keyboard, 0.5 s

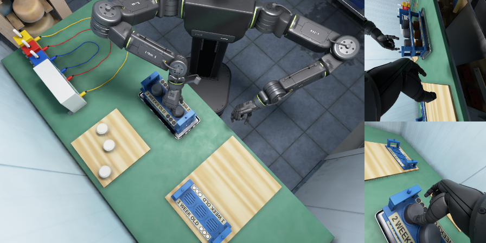R -9 954 325, 16 98 -8, -43 0 -90, 36, tips 13 6 105, 13 72 106, 5 37 62, -8 34 56, -18 33 50. L 266 1024 289, -11 77 -63, 99 -1 -17, 30, tips 12 -10 105, 13 -68 105, 5 -36 63, -8 -34 55, -18 -33 50. Base. Camera 1123, 1 96 27, 100 -1 0

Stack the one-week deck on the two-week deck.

R> d38 r11 s33 k4 q16 j8 x3 thumb 0 1 0 index 0 -1 0 middle 0 -1 1 L> d24 r3 s26
